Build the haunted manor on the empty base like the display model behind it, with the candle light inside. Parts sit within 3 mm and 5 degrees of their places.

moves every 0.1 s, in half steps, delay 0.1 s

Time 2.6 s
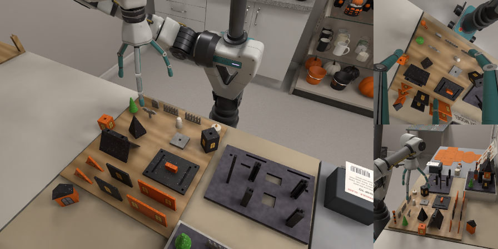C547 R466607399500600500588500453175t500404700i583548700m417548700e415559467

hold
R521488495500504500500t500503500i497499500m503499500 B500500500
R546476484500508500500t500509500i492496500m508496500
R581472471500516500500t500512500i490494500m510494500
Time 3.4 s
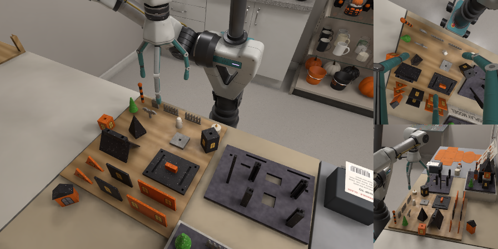C547 R484603392500600501582500442144t500422700i568539700m432539700e423549457

R629500455498524500500t500511500i490495500m510495500e586428443
R613508459500522498500t500511500i490495500m510494500e593424470
R589514469500518498500t500511500i490494500m509494500e592428495
R555512482t500511500i490494500m510494500e561454505
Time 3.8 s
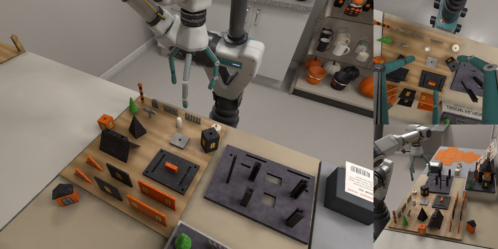C547 R502603385499600500574501433118t500435700i557533700m443533700e438536446

R527508491498506499500t500511500i490494500m510494500
Rt500512500i490494500m510494500
Rt500512500i490494500m510494500
Rt500512500i490494500m510494500
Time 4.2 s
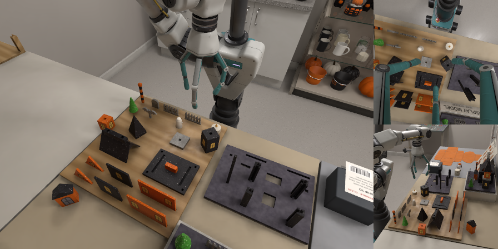C547 R509605383500600500570500429085t500452700i543525700m457525700e447530447

Rt500512500i490494500m511494500
Rt500510500i489494500m511494500
Ri495497500m505497500
R507496502t500503500i496497500m504498500
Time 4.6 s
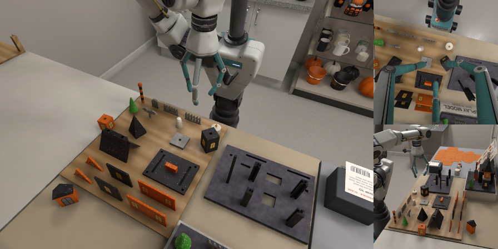C547 R509605383500600500570500429055t500467700i530517700m470517700e447530447

Rt500506499i494497499m506497499
Rt500501500i498499500m502499500
Rt500499500
Rm498501500
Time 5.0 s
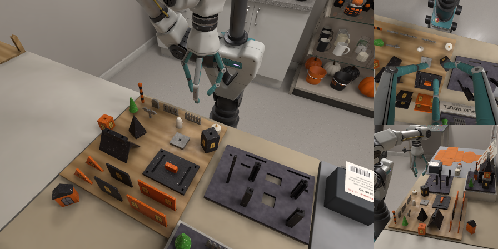C547 R509605383500600500570500429047t500470699i526515700m474515700e447530447

hold
hold
R511502503500486500500
R520510507500468500500e482520471
R532532512500446502500e473534449
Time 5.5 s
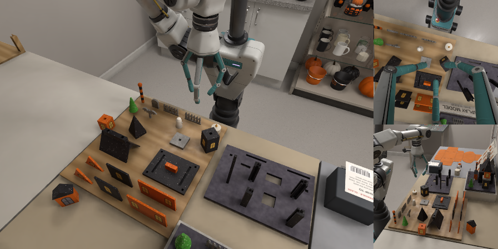C547 R510605383500600500573500431050t500469700i527516700m473516699e447530447

R539552515500430502500
R543572516500420500500
R548580519502416500500
R551586520502412500500
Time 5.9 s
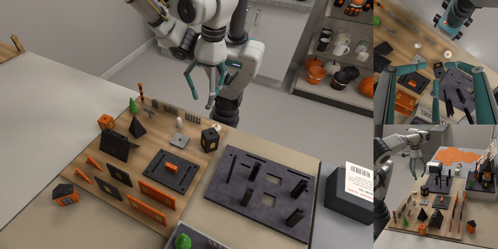C547 R516614385499600500594500465050t500469700i527516700m473516699e444535438

R550590518502412500500
R550592518500414500500
R546590519500418500500
R539580517500432500500
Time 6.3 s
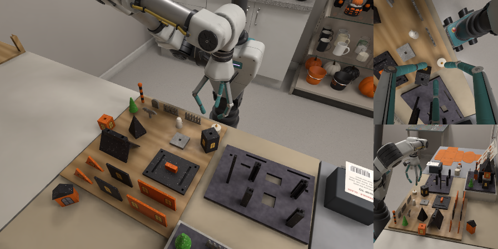C547 R523629389499600500599501514050t500469700i527516700m473516699e444541425

R530566511500450500500
R518542506500470500500
hold
hold
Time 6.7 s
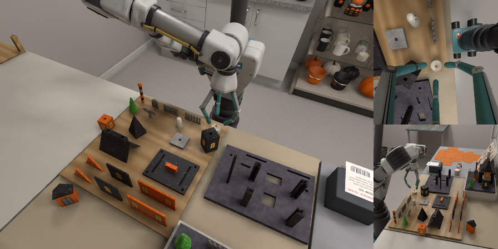C547 R528640390499600500591501541050t500469700i527516700m473516699e446547416

hold
hold
R502522501500502498500e495508497
R502546501t500503500i497498500m502499500e495516487
R502562501t500505500i495497500m504498500e496522478
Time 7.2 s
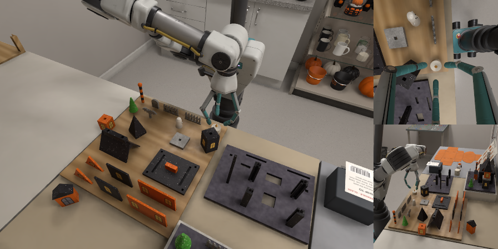C547 R528641390499600500591501542050t500469700i527516700m473516699e446547415

R502560500t500505500e498520478
R502540500t500502499i497498499
Rt500507498i492495497m508495498
R502506501t500501500i500500499m501499500
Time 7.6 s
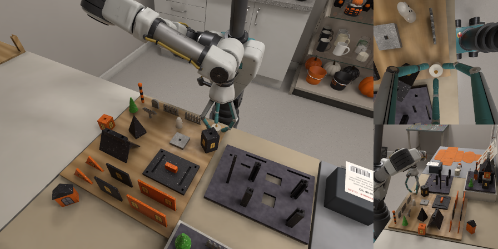C547 R528650390500600500591500542040t500474700i522513700m476514699e447550412

Rt500500501i500500501m501499501
Rt500501500i497499500m503498499
Rt500509497i488493497m512493496
Rt500515496i481489494m519489494
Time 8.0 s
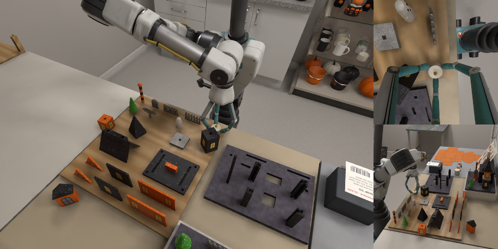C547 R528652390500600500591500542035t500476699i520511699m479512699e447550411

Rt500514496m518490494
Ri482490494
Rm518489494
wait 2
R502486501
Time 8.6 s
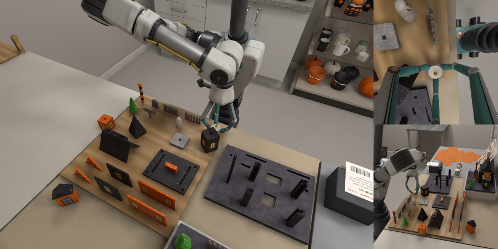C547 R528652390500600500591500542030t500478698i518510699m481511699e447550411

R504472501
R504452499
R508434498
R515410492
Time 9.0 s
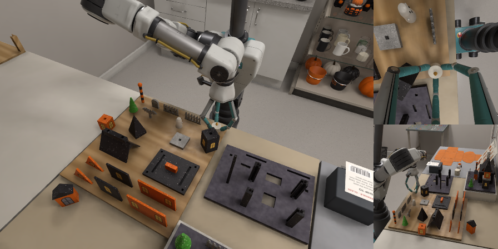C547 R528648390500600500591500542030t500478698i518510699m481511699e446549413

R527390483
R546386470500498500500
R565392456500496500500
R583416437500494500500
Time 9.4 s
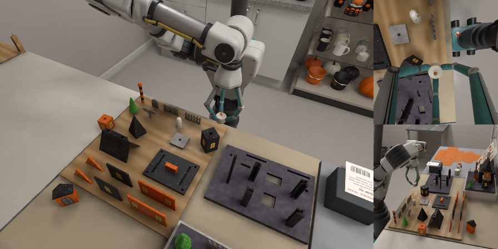C547 R531632388500600500591500542030t500478698i518510699m481511699e449544416

R592438423500492500500
R594466408500492500500
R589486397500492500500
R580502387500492500500
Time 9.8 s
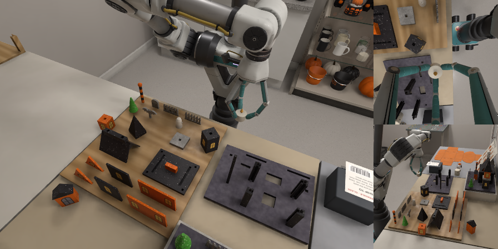C547 R545620376500600500589500545030t500478698i518510699m481511699e463541408

R571508381500492498500
R557512376498492499500
R543516371498492499500
R531524370498492500500
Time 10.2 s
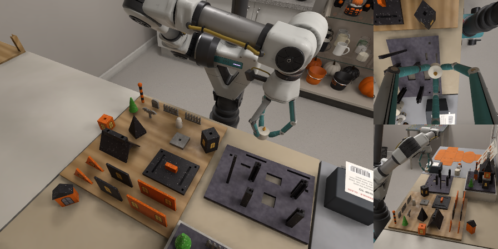C547 R556621359500600501587499549030t500478698i518510699m481511699e478546397

R519536371498492500500
R510556378
R503574392498494500500
R499594416
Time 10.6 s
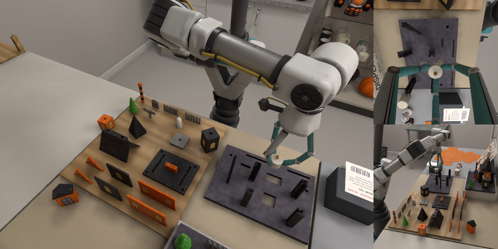C547 R561625338500600502585499553030t500478698i518510699m481511699e490556388

R497604441e518560466
R497596466496498499500e504546476
R498576486t500512497i481491493m518490494e494532485
R501546498e491522490
